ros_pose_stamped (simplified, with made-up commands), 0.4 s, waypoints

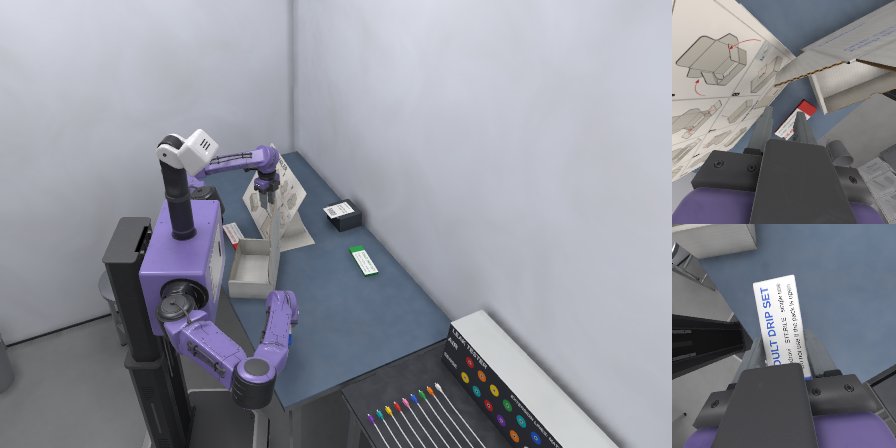R 327 -37 941, -1 47 -88, 100 0 -1, 56. L 255 518 1010, -1 0 -100, -64 -77 1, 32. Base. Camera 382 -1177 2222, 7 79 -61, 100 -5 4
right_pose: {position: {x: 0.3269, y: -0.0368, z: 0.9415}, orientation: {x: -0.686, y: -0.685, z: -0.168, w: 0.176}}
right_gripper: {position: 0.0563}
left_pose: {position: {x: 0.2548, y: 0.5181, z: 1.0099}, orientation: {x: 0.940, y: -0.342, z: -0.005, w: 0.002}}
left_gripper: {position: 0.0316}
base: {forward: 0.0000, left: 0.0000, turn_left: 0.000}

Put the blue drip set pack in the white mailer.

right_pose: {position: {x: 0.3220, y: -0.0347, z: 0.9439}, orientation: {x: -0.685, y: -0.687, z: -0.170, w: 0.173}}
right_gripper: {position: 0.0539}
left_pose: {position: {x: 0.2477, y: 0.5200, z: 1.0109}, orientation: {x: 0.940, y: -0.342, z: -0.001, w: 0.002}}
base: {forward: -0.0890, left: -0.0074, turn_left: 0.166}
